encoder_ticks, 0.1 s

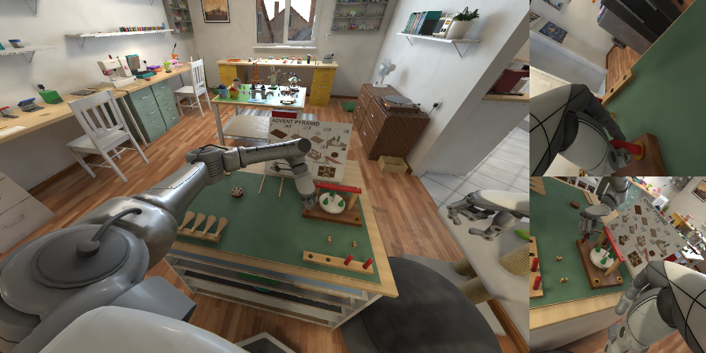R joints 75 84 -76 115 107 -44 -18, 603 -303 240, 0 0 -100, 52 85 0, 6, tips 17 35 123, 18 67 124, 7 47 80, -11 44 71. L joints 61 39 -58 77 116 -81 -112, 633 97 70, 13 -35 -93, 84 53 -8, 2, tips 16 -38 134, 18 -62 136, 7 -49 67, -11 -47 60. Torso joints 721. Base. Camera 130 38 648, 66 35 -66, 47 -88 0
2906,3009,1184,3358,3271,1543,1849,6,17,35,123,18,67,124,7,47,80,-11,44,71,2742,2492,1388,2925,3372,1124,769,2,16,-38,134,18,-62,136,7,-49,67,-11,-47,60,721,0,0,2048

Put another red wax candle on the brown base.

2906,3009,1184,3358,3271,1543,1849,6,17,35,123,18,66,124,7,47,80,-11,44,71,2742,2491,1387,2922,3371,1124,767,0,16,-37,134,18,-63,136,7,-49,67,-11,-46,61,721,0,0,2048
